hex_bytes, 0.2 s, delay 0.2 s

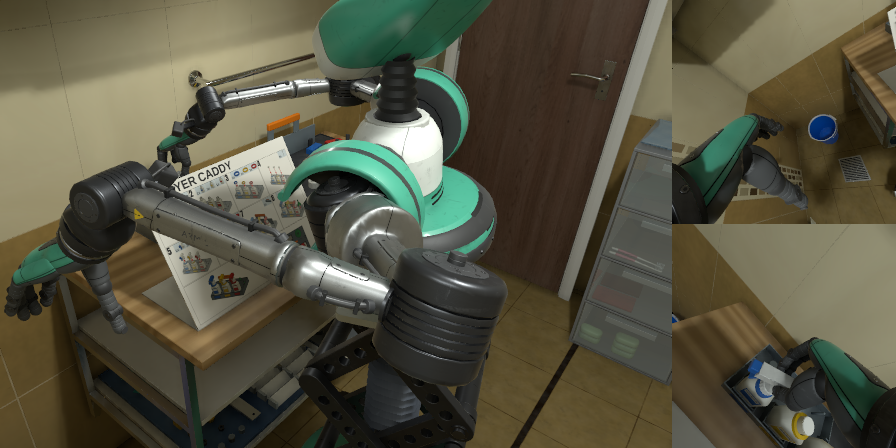R -360 621 1216, 2 100 -1, -93 2 36, 14, tips 15 32 124, 24 61 125, 7 62 126, -9 40 60, -21 40 54. L -298 462 531, 1 100 0, 94 -1 -35, 96, tips 15 12 123, 21 -106 124, 4 -106 125, -12 -107 122, -28 -104 102. Base. Camera 797, 2 52 86, 100 -4 0

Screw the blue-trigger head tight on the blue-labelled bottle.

8047FD7F8807821D43FFF800800800800800800800800800800800800800800800800800800800800800000800800800800800800800800800800800800800800800800800800
